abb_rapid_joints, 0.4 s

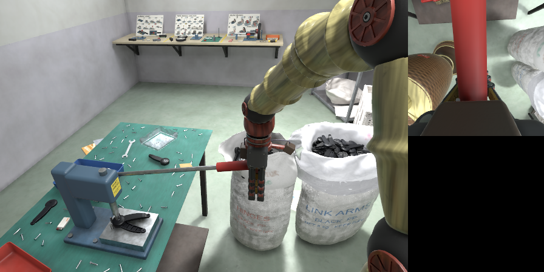R joints 46 -3 21 113 -2 50 -64, 320 -316 976, -4 0 -100, 33 -94 -1, 17. Torso joints 145. Base. Camera 124 233 1532, 48 -70 -53, -84 -55 -4
MoveAbsJ [46.4,-3.1,21.4,113.3,-2.3,50.0,-64.5], vmax, fine, tool0;
g_MoveTo 17.5;
Set_torso [144.6];
Set_base [0.0,0.0,0.0];

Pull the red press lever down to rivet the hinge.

MoveAbsJ [34.8,-3.9,16.2,107.3,-22.8,65.7,-45.9], vmax, fine, tool0;
Set_base [-0.1,0.1,0.0];
